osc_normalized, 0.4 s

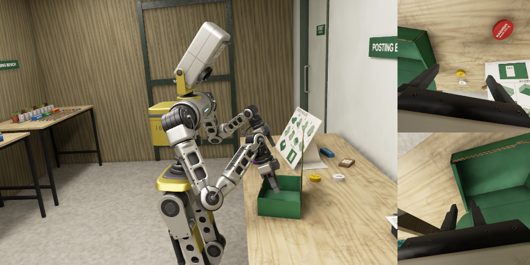R 402 -125 925, 37 -3 -93, 8 100 0, 30. L 366 279 960, 45 -8 -89, 19 98 0, 110. Base. Camera 420 -1305 1476, -25 93 -25, 97 24 -8

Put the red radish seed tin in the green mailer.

[0.000, 0.000, 0.000, 0.000, 0.000, 0.000, 0.45, -0.264, 0.519, -0.216, 0.077, 0.170, 0.054, -1.00, 0.000, 0.000, 0.000]
